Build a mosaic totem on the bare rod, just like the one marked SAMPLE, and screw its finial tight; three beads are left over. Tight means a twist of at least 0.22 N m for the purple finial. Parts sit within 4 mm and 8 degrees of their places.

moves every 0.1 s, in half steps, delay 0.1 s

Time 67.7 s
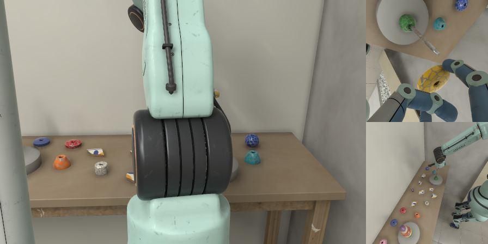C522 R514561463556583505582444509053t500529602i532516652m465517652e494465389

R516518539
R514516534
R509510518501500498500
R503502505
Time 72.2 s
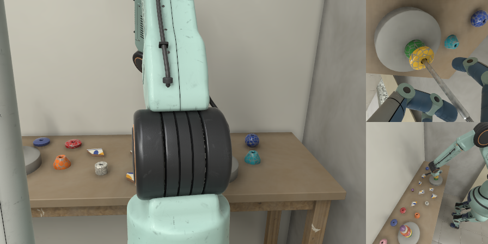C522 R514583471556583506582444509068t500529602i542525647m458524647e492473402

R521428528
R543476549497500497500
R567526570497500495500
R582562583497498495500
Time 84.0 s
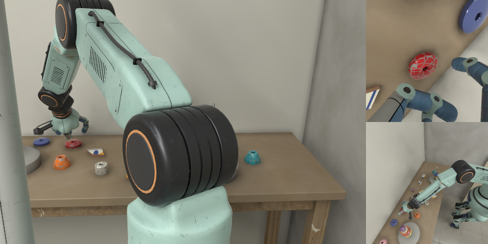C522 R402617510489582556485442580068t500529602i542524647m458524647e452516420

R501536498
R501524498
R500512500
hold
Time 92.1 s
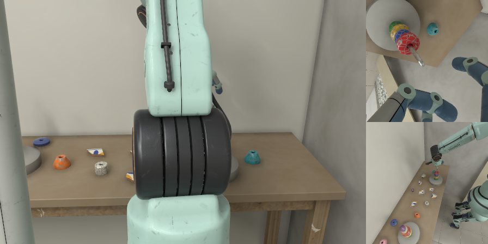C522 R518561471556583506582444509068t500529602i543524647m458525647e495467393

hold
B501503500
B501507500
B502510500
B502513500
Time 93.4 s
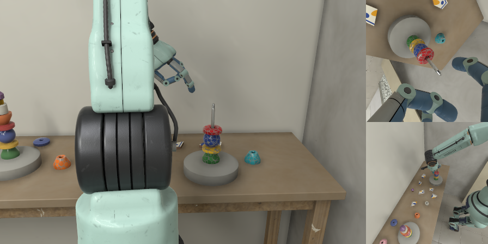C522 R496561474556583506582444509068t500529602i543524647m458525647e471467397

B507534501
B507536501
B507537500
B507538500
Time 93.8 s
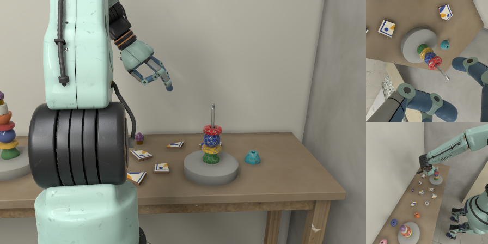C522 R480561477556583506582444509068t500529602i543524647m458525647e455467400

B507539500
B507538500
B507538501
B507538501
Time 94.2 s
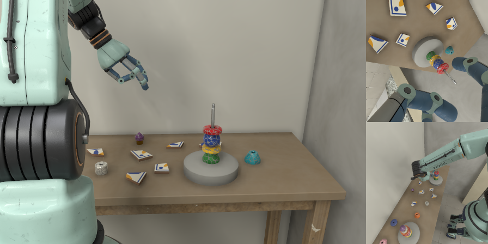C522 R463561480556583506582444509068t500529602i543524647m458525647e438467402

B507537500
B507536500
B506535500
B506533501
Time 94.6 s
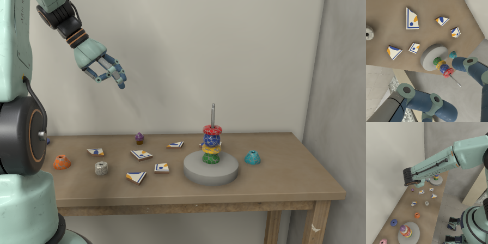C522 R446561483556583506582444509068t500529602i543524647m458525647e422467405

B506531501
B506529500
B505527500
B504524500
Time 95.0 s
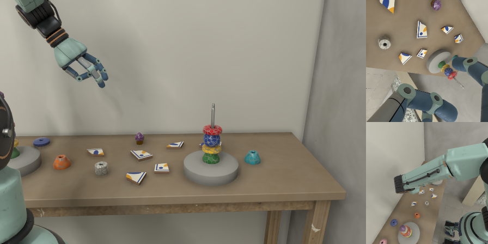C522 R433561485556583506582444509068t500529602i543524647m458525647e408467407

B504521500
B504519500
B503516500
B502512500
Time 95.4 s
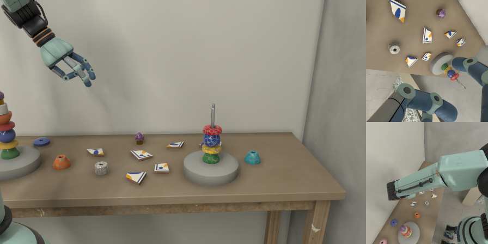C522 R423561487556583506582444509068t500529602i543524647m458525647e400467409

B502509500
B501506501
hold
hold
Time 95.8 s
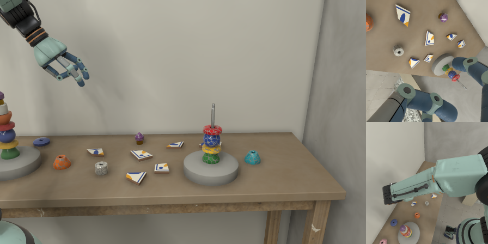C522 R420561487556583506582444510068t500529602i543524647m458525647e397467409

hold
hold
hold
R498520499484502510500
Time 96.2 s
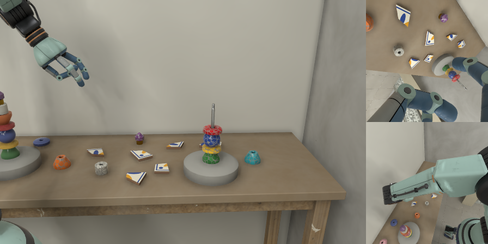C522 R420561487556583506582444510068t500529602i543524647m458525647e397467409

R497540497464504523500
R498556499455502535500
R495564497451500546500
R495566495454500556500
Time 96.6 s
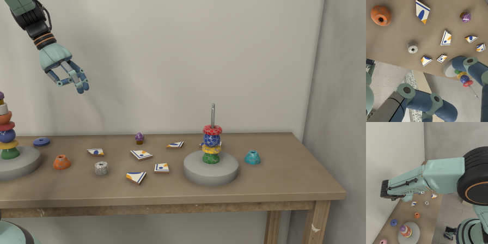C522 R418571486538591482592466521069t500529602i543524647m458525647e401476423

R495564495459498561500
R495564495466498566500
R495560495475498570500
R496558493482500572500
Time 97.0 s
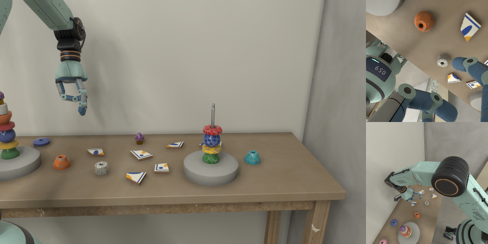C522 R416585484496589456595518526068t500529602i543524647m458525647e412491437

R498558492486500573500
R496558493493502576500
R497556495499506574500
R499556494504508567500
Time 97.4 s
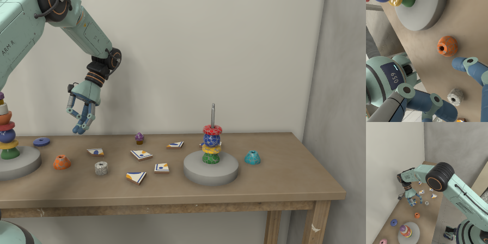C522 R413597483450570449570567524068t500529602i543524647m458525647e426509445

R499556494506508558500
R499550494505508540500
R499540496503506522500
R500522498502502510500
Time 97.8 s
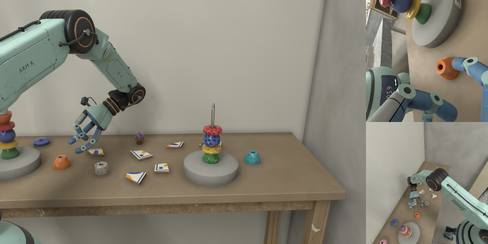C522 R413608482426549454543587524068t500529602i543524647m458525647e434524448

hold
hold
Ri492495500m508495500
hold
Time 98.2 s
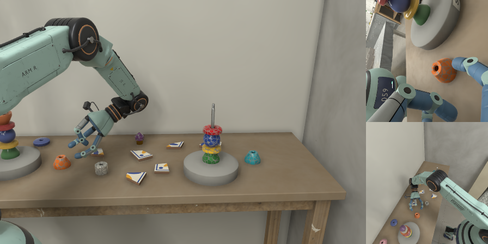C522 R412609482424547455540588524067t500529602i542524647m459524647e434525448

hold
hold
hold
hold
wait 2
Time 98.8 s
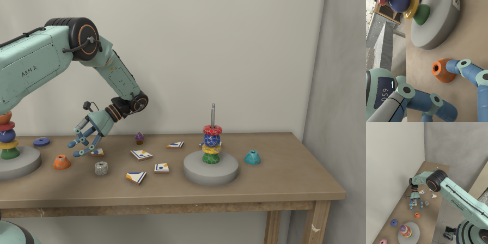C522 R412609482424547455540588524056t500529602i535520647m466520647e434525448

hold
R486512495
R475522489
R468530487
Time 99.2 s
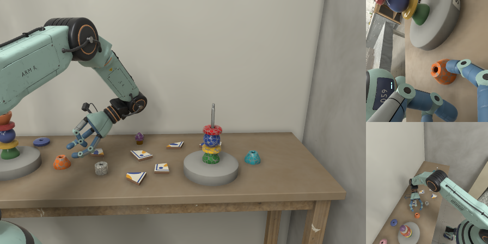C522 R410612481424547455540588524056t500529602i535520647m466520647e433525449

R466530485
R473526488
R482518492
R493510496
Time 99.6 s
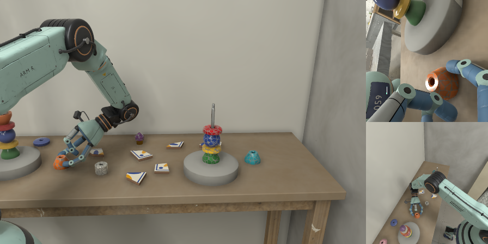C522 R404617478424547455540588524056t500529602i535520647m466520647e431526450

hold
R500500500
hold
hold
R500506500
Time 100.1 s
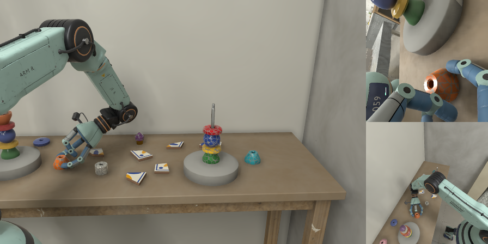C522 R403618478424547455540588524056t500529602i535520647m466520647e430526450

R500510500
R500512500
R500514500500502502500
R500514498
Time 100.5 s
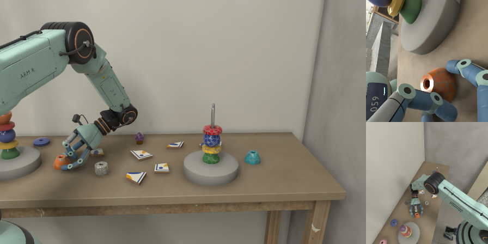C522 R403620478424547455540588524055t500529602i535518647m466518647e431528450

R498512499i499502500m500502500
Ri498506500m500506500
Ri497510500m500511500
R498506499i498513500m500515500
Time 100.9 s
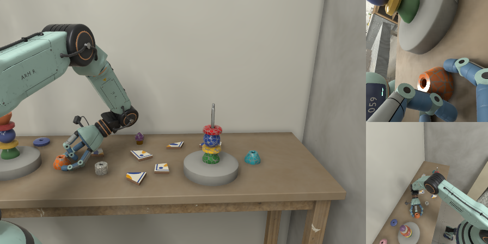C522 R404621478424547456540588524054t500529602i534516646m466515646e431529450

Ri499514501m498516501
Ri489505501m511506502
Ri490501502m510502502
hold
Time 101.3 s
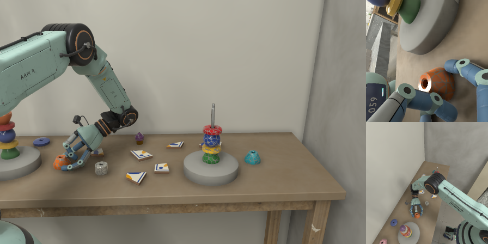C522 R404621478424547456540588524051t500529602i532516647m468516647e431529450

Ri496504502m506504501
Ri497506501m505506501
Ri497507501m504507501
Ri498507501
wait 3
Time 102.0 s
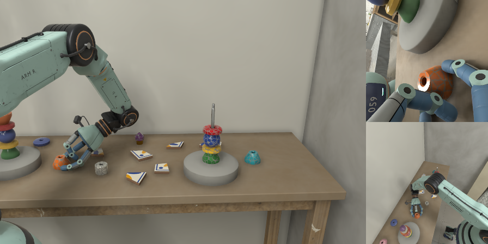C522 R404621478424547456540588524050t500529602i531515649m468515649e431529450

R496502499500498498500
R496498499
Rm505505500
R498502499i495503500m507503500
Ri493502501m509501501
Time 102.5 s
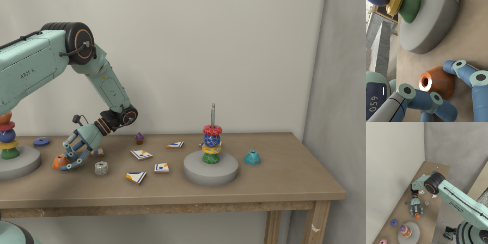C522 R404620478424547455541588524052t500529602i532517649m468517650e431528450

Ri492502501
Ri492496497m507497497
Ri487494498m513494498
hold
Rm513496498
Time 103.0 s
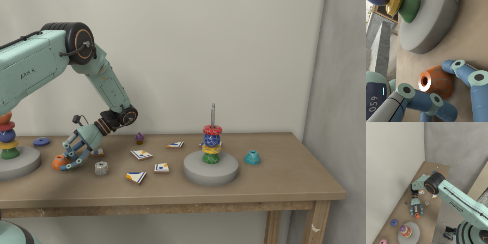C522 R403621478424547455541588524049t500529602i531515650m468515650e431528450

Ri488498498
Rm513498497
hold
hold
hold
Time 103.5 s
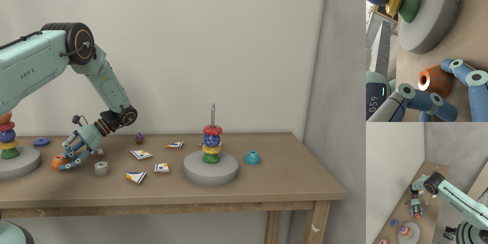C522 R403620478424547455541588524049t500529602i531514651m469514651e431528450

hold
R500488500
R502472501500500498500
R509450502498496490500
R521432503493492479500
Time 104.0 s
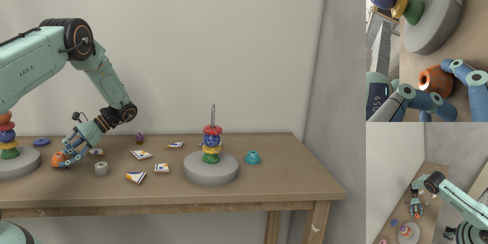C522 R404614478426549454543587524049t500529602i531514651m469514651e430523449

R538418505491488461500
R555412506487486444500
R563412506486488431500
R567416507488490425500
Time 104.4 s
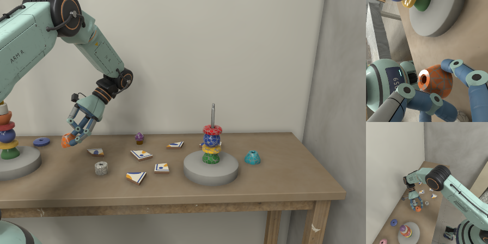C522 R416596479454569444572566522049t500529602i531514651m469514651e424507444

R571420504489494420500
R570426502491498420500
R568434502494502421500
R568438500495504419500
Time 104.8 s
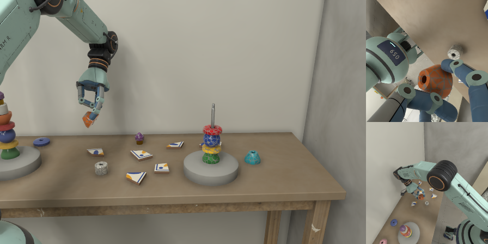C522 R433580479499579439597516519049t500529602i531514651m469514651e417496440

R569442498497504418500
R569450496498504420500
R568456494500504420500
R568462494502502419500
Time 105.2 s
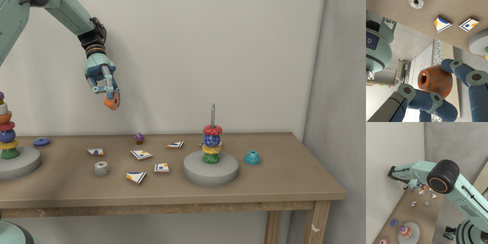C522 R449569478541566437590458514049t500529602i531514651m469514651e413493439

R568470494502498419500
R570476492502494419500
R571482489502490419500
R575488486502484419500
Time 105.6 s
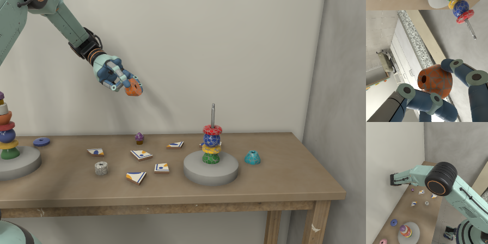C522 R466562476572533439550415514049t500529602i532514651m469514651e411496441

R576496484500476422500
R578502482501470426500
R582506481502460430500
R585510478504452437500
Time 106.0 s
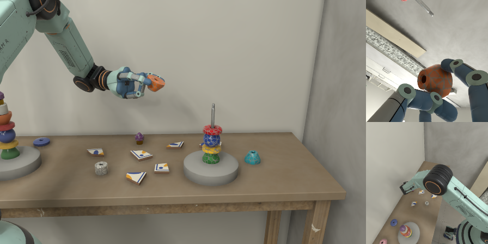C522 R484560473589487457494402517049t500529602i532514651m469513651e416503444

R585518478505450452500
R583524478506454466500
R584530480503468479500
R578530484502482491500
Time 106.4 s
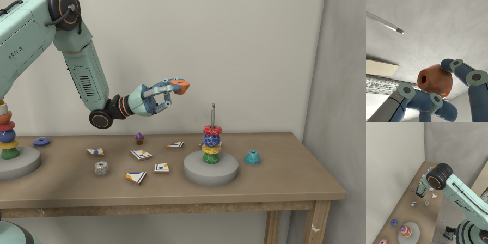C522 R502563469591462484463407505049t500529602i532514651m469513651e430509444

R563524489
R547518491
R525512494
R508504498
